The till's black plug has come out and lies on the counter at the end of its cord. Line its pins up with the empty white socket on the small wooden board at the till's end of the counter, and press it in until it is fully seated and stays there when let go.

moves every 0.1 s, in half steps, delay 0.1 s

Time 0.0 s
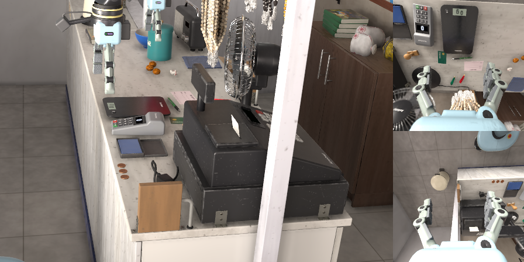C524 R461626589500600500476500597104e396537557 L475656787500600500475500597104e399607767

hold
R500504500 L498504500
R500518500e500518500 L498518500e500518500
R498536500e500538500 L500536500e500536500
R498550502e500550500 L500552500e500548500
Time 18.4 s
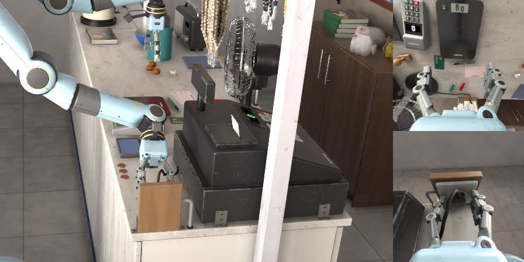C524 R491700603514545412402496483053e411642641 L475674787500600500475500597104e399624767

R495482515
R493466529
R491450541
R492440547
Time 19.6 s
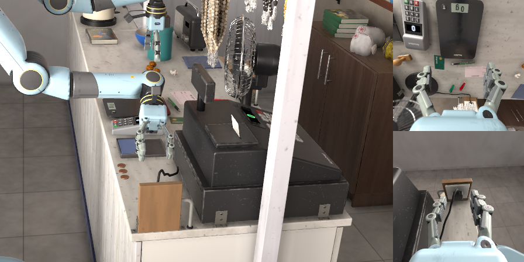C524 R489682618514545412402496483053e405646649 L475674787500600500475500597104e399624767

hold
hold
hold
hold
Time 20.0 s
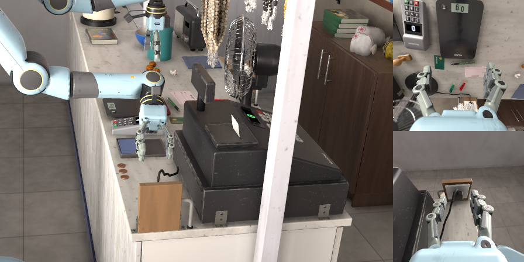C524 R489682618514545411402496483053e405646649 L475674787500600500475500597104e399624767

hold
hold
hold
hold
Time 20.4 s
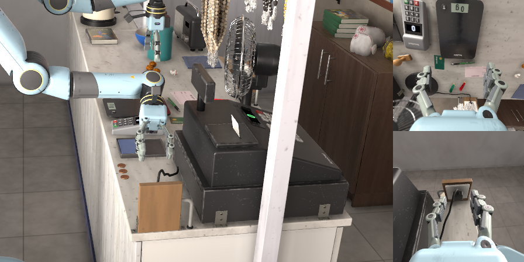C524 R489682618514545411402496483053e405646649 L475674787500600500475500597104e399624767

done
